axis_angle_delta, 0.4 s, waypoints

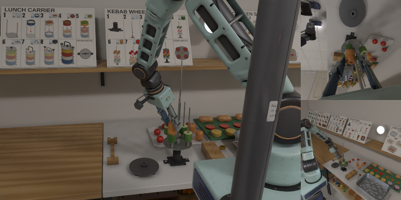R 455 118 201, 24 -44 -87, 88 48 0, 45. Base. Camera -401 375 603, 93 -18 -32, -19 -98 1

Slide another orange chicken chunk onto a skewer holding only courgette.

position: 1.2 3.9 3.9; rotation: -0.05 -0.03 -1.00 6.7
base: 0.0 0.0 0.0
